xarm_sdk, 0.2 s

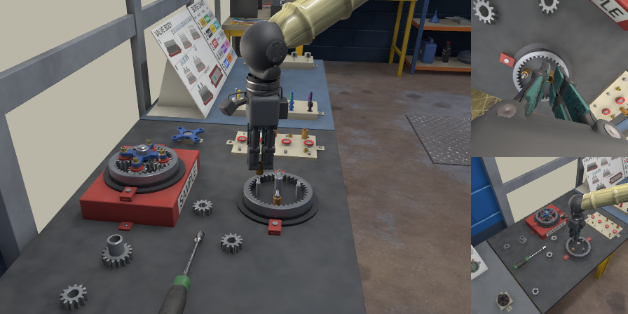R 681 -247 100, 0 -1 -100, 43 -90 1, 11. Base. Camera 456 475 509, 32 -82 -47, -93 -36 0
arm.set_servo_cartesian([681.3, -246.6, 99.6, 179.6, -0.1, 25.6])
arm.set_gripper_position(85)
base.move(0.0, 0.0, 0.0)

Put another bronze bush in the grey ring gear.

arm.set_servo_cartesian([681.4, -243.8, 100.3, 179.9, -0.3, 25.5])
arm.set_gripper_position(2)
